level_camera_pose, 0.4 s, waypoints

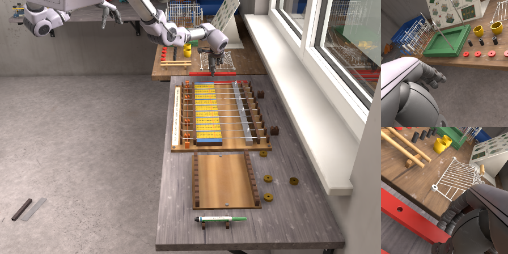R 98 719 1645, 0 100 1, -1 -1 100, 19, tips 15 28 125, 22 61 125, 5 62 125, -12 41 57, -27 39 53. L -426 553 1902, 0 100 0, -63 0 -77, 96, tips 15 12 123, 26 -105 124, 5 -106 125, -16 -106 122, -40 -102 103. Base. Camera 743, -1 53 85, 100 1 0
R525680661500600501499499600019t500500500i500500500m500500500r500500500l500500500 L394638726500600500437500423096t500500500i500500500m500500500r500500500l500500500 B500500500

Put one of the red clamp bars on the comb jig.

R527664650501600501514499599004t502523493i499490497m500491496r500501498l500501499 L394638726500600500436500423096
